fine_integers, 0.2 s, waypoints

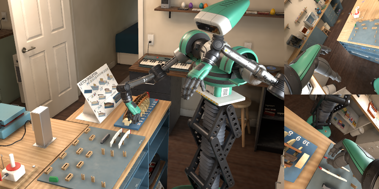R 446 -187 102, 21 -20 -96, -68 68 -29, 11, tips 16 31 124, 21 57 126, 4 57 125, -10 40 66, -22 39 59. L 370 335 486, -1 0 -100, -99 -16 1, 96, tips 15 12 123, 21 -106 124, 4 -106 125, -12 -107 122, -28 -104 102. Base. Camera 1125 1424 1074, -38 -82 -42, -91 42 -1
44567,-18729,10159,-11502,27701,-4061,1106,1597,3110,12431,2057,5700,12569,360,5733,12506,-976,4007,6558,-2168,3912,5931,37002,33503,48595,23942,-20314,-101,9600,1509,1205,12307,2108,-10568,12422,401,-10622,12529,-1249,-10689,12154,-2809,-10443,10218,0,0,0

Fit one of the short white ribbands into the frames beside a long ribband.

47613,-14834,9132,-11353,27657,-3262,1109,1492,2985,12494,2131,5675,12472,356,5739,12464,-977,4007,6564,-2112,3917,5772,37012,33500,48596,23823,-20475,-127,9600,1509,1205,12307,2108,-10568,12422,401,-10622,12530,-1249,-10689,12155,-2809,-10443,10218,-35,-40,-5
